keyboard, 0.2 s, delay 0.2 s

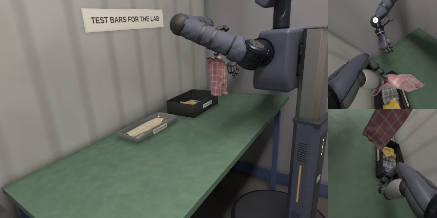R 469 344 1660, 0 100 0, -89 0 -45, 0, tips 14 40 123, 18 51 125, 7 44 68, -10 41 61, -22 40 55. L 308 170 1467, 1 100 10, -54 9 -84, 0, tips 15 -39 125, 16 -53 126, 7 -45 63, -10 -43 56, -22 -42 51. Base. Camera 530, -3 31 95, 100 9 0

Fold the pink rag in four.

R> a3 r3 e1 L> a24 r4 w13 j1
